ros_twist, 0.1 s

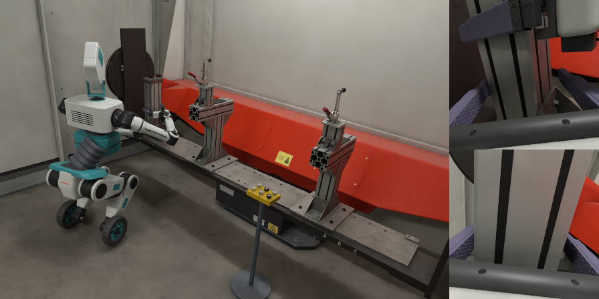R 609 -34 220, 48 88 0, 88 -48 0, 128. L 564 -73 127, 99 16 1, 16 -99 0, 128. Base. Camera -1538 -1502 1043, 85 33 -41, 39 -92 7

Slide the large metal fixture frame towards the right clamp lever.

right_twist: {linear: {x: 0.017, y: -0.008, z: 0.000}, angular: {x: -0.02, y: 0.03, z: -0.02}}
right_gripper: {position: 0.128}
left_twist: {linear: {x: 0.012, y: -0.012, z: 0.000}, angular: {x: 0.00, y: 0.00, z: 0.00}}
left_gripper: {position: 0.128}
cmd_vel: {linear: {x: 0.000, y: 0.000}, angular: {z: 0.00}}
